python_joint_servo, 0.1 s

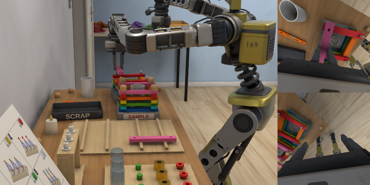R joints 104 20 -84 97 -76 99 -101, 403 -31 242, 0 0 -100, 0 -100 0, 110. L joints 81 41 -73 90 83 -101 -1, 493 212 144, 0 1 -100, -74 -67 0, 21. Torso joints 367. Base. Camera -416 1614 509, 48 -83 -28, -87 -50 1
right.servo_j([1.815, 0.348, -1.473, 1.691, -1.318, 1.720, -1.768])
right.gripper.move(0.110)
left.servo_j([1.417, 0.721, -1.280, 1.565, 1.451, -1.764, -0.016])
left.gripper.move(0.021)
torso.move(0.367)
base.move(0.000, 0.000, 0.000)

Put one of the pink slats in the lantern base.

left.servo_j([1.401, 0.719, -1.284, 1.562, 1.439, -1.746, -0.019])
left.gripper.move(0.000)
